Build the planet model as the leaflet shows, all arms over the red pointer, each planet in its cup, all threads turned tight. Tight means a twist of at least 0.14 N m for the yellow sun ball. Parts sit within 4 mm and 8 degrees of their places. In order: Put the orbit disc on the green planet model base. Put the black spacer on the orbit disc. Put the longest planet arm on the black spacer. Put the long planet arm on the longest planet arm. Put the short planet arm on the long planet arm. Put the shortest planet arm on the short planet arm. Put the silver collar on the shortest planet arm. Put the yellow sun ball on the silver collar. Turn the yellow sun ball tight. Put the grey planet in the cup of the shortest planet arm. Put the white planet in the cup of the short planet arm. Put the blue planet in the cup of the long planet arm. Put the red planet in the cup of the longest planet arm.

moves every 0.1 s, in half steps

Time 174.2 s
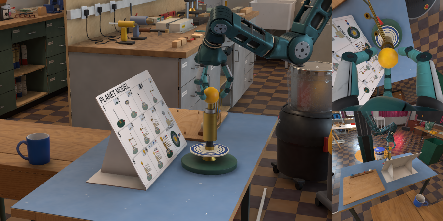C516 R537602668502600499532499405056t500464653i531518652m469518652e600567672

Rm492505500
hold
Ri502501500
R500488500t500506500i494497500m505497500
R500466502t500512500i490494500m510494500
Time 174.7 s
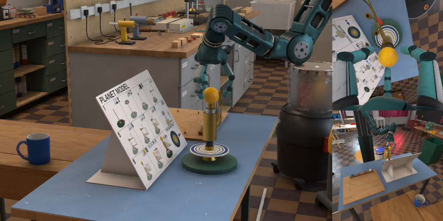C516 R537600668502600499532499405068t500458652i536521652m463521652e600567672

R507452511498502509500t500512500i490494500m510494500
R520452528494506524500t500512500i490494500m510494500
R534464545494512533500t500512500i490494500m510494500
R543480555494514534500t500511500i490494500m510494500
R547494562496516534500t500505500i496498500m504498500
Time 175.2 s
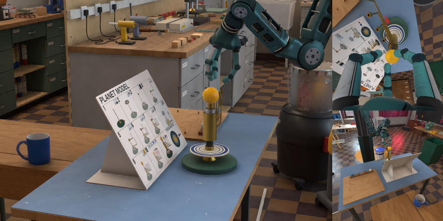C516 R544591679476597495524501403031t500477652i521512652m478513652e611573677

R548504564500518533500t500503500i496498500m504498500
R548512566502522531500t500503499i496498499m504498499
R545518571504524530500t500509496i489494495m511494495
R545524577507526527500t500501500i499499500m501499500
R542528582508528523500t500497501i502501501
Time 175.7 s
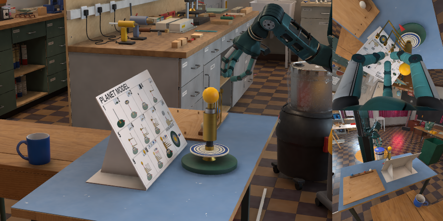C516 R556595699450587506501507400018t500482651i515509651m485509651e639579685

R537532588507532519500
R530536591508534514500
R523540595507534511500
R517544597506532507500
R510546596502530501500
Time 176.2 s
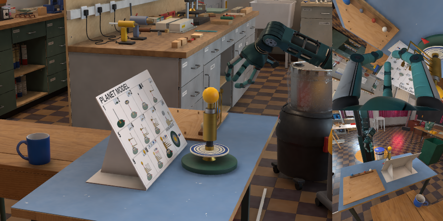C516 R562605725446580526470511405026t500478652i518510652m482511652e651578684

R503546598499528496500
R495548600494524493500
R491550600492522492500
R486552599487518491500
R480552598481514490500
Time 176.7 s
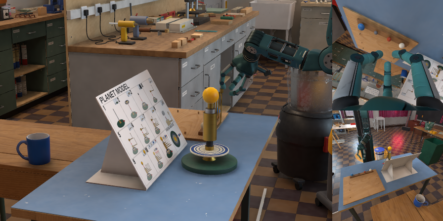C516 R560619752456585528452505412026t500478652i518510652m482511652e637579688

R477554595477510491500
R474558591474506494500
R472560584472504495500
R473558571474502496500
R478550551479498497500
